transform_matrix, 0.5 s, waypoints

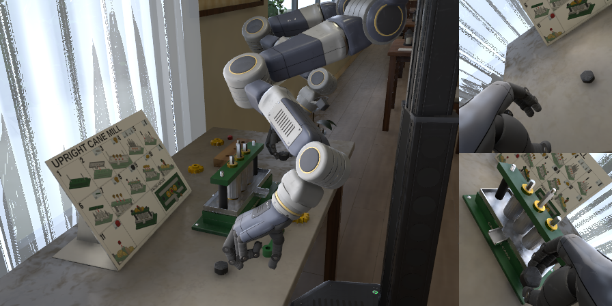R 277 11 138, 0 0 -100, 97 25 0, 25, tips 15 28 124, 24 69 125, 6 67 125, -10 41 57, -21 41 53. L 310 536 132, 0 0 -100, -100 1 0, 45, tips 14 -17 124, 24 -77 125, 6 -77 125, -10 -41 66, -21 -39 60. Base. Camera 241 1200 622, 15 -91 -37, -99 -15 -3
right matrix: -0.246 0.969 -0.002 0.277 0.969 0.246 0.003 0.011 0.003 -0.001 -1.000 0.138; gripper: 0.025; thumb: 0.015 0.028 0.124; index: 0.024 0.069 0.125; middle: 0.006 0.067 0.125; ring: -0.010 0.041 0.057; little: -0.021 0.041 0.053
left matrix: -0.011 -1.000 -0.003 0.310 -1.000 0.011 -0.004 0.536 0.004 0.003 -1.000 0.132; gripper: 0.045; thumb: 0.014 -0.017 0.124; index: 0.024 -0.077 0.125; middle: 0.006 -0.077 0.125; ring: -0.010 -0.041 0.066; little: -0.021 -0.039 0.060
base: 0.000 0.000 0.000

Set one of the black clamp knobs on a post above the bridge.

right matrix: -0.191 0.982 -0.005 0.352 0.982 0.191 -0.005 -0.024 -0.004 -0.006 -1.000 0.199; gripper: 0.010; thumb: 0.017 0.043 0.120; index: 0.023 0.060 0.123; middle: 0.006 0.058 0.122; ring: -0.010 0.043 0.056; little: -0.021 0.041 0.051
left thumb: 0.015 -0.017 0.124; index: 0.024 -0.077 0.126; middle: 0.007 -0.077 0.125
